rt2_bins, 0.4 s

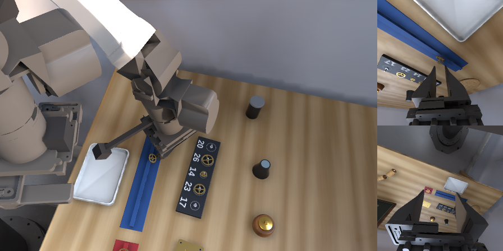R 324 -65 223, 3 1 -100, -6 100 1, 75. L 516 85 26, 23 15 -96, -55 84 0, 22. Camera 510 -250 633, 9 55 -83, 100 -3 9

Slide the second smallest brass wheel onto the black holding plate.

0 128 128 128 128 128 128 0 128 128 120 127 129 133 182
